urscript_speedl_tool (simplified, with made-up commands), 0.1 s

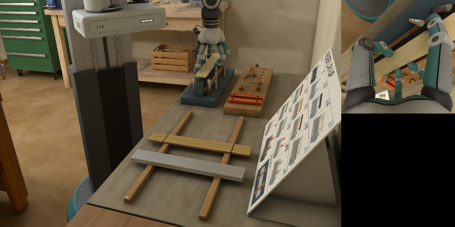R 144 418 1293, 0 100 0, 94 0 -35, 46, tips 0 -30 132, 91 -32 144, 18 26 133, -18 26 133, -92 -32 143. Camera 491, -2 44 90, 100 5 0

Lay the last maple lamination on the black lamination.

speedl(in_tool([-0.003, 0.002, 0.015, 0.00, -0.14, 0.04]), a=5)
rq_move(205)
set_thumb([0.000, 0.000, 0.000])
set_index([0.000, 0.000, 0.000])
set_middle([0.000, 0.000, 0.000])
set_ring([0.000, 0.000, 0.000])
set_little([0.000, 0.000, 0.000])
